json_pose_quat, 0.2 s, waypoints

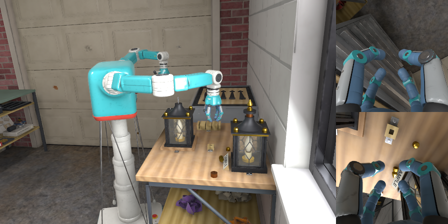R 516 -372 191, -1 1 -100, 70 -71 -1, 35, tips 0 -24 123, 24 0 124, 0 24 124, -24 0 123. L 340 370 235, 0 1 -100, -98 17 0, 33, tips 0 23 123, 23 0 123, 0 -23 123, -23 0 123. Base. Camera 171 -1642 645, 9 95 -30, 99 -11 -6
{"right": {"position": [0.516, -0.372, 0.191], "rotation": [0.004, -0.925, -0.379, 0.002], "gripper": 0.035, "thumb": [0.000, -0.024, 0.123], "index": [0.024, 0.000, 0.124], "middle": [0.000, 0.024, 0.124], "ring": [-0.024, 0.000, 0.123]}, "left": {"position": [0.340, 0.370, 0.235], "rotation": [0.003, -0.643, 0.766, 0.005], "gripper": 0.033, "thumb": [0.000, 0.023, 0.123], "index": [0.023, 0.000, 0.123], "middle": [0.000, -0.023, 0.123], "ring": [-0.023, 0.000, 0.123]}, "base": [0.000, 0.000, 0.000]}

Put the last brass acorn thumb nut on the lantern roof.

{"right": {"position": [0.545, -0.371, 0.173], "rotation": [0.001, -0.910, -0.415, -0.002], "gripper": 0.034}, "left": {"ring": [-0.024, 0.000, 0.123]}}
